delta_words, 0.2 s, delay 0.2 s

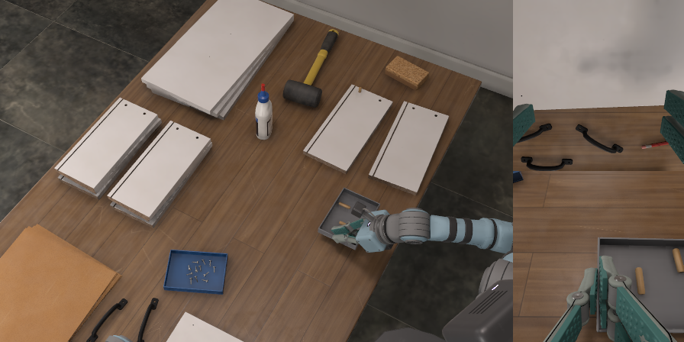R 163 1352 771, -58 75 33, 50 0 86, 1. L -252 1254 362, 0 100 0, -51 0 -86, 120. Camera 1413, -2 81 58, 100 3 0

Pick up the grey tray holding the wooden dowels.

R up 4 tipaway 0 close 1 L right 0
